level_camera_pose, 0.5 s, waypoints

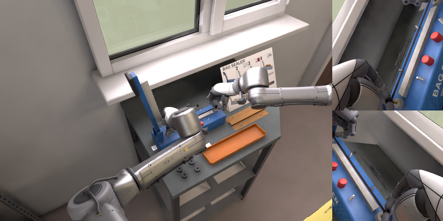R 185 699 658, -6 100 4, -80 -7 59, 0, tips 18 38 122, 19 62 124, 7 48 71, -11 45 63. L -34 698 541, -38 92 4, 5 7 -100, 0, tips 18 -39 123, 19 -62 124, 7 -47 71, -11 -45 63. Base. Camera 1506, -4 73 68, 100 5 0
R546675414494600504420493559000t500500500i500500500m500500500r500500500 L492674385462592504505507400000t500500500i500500500m500500500r500500500 B500500500

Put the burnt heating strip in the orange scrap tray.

R546672414494600504420493559000t500504499i501496498r500499500 L491672385t500496499i500503499m500500501r500500501
